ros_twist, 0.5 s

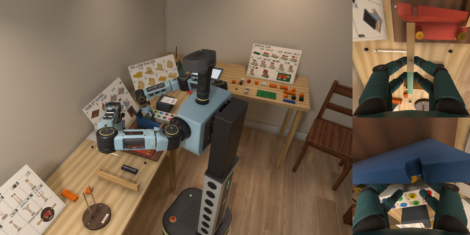R 544 -136 63, -1 -25 -97, 100 -4 0, 47, tips 20 -37 131, 19 26 131, -19 25 131, -19 -26 131. L 484 201 162, 4 0 -100, -97 -26 -4, 5, tips 20 9 130, 19 -12 131, -19 -12 130, -19 9 130. Base. Camera -407 903 1212, 43 -64 -64, -82 -57 1

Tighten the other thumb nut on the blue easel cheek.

right_twist: {linear: {x: 0.003, y: -0.001, z: 0.039}, angular: {x: 0.00, y: 0.00, z: 0.11}}
right_gripper: {position: 0.036}
right_thumb: {thumb_x: -0.001, thumb_y: 0.021, thumb_z: 0.002}
right_index: {index_x: 0.000, index_y: 0.000, index_z: 0.000}
right_middle: {middle_x: 0.000, middle_y: 0.000, middle_z: 0.000}
right_ring: {ring_x: 0.000, ring_y: 0.000, ring_z: 0.000}
left_twist: {linear: {x: 0.000, y: 0.000, z: 0.000}, angular: {x: 0.00, y: 0.00, z: 0.00}}
left_gripper: {position: 0.000}
left_thumb: {thumb_x: 0.000, thumb_y: 0.000, thumb_z: 0.000}
left_index: {index_x: 0.000, index_y: 0.000, index_z: 0.000}
left_middle: {middle_x: 0.000, middle_y: 0.000, middle_z: 0.000}
left_ring: {ring_x: 0.000, ring_y: 0.000, ring_z: 0.000}
cmd_vel: {linear: {x: 0.000, y: 0.000}, angular: {z: 0.000}}
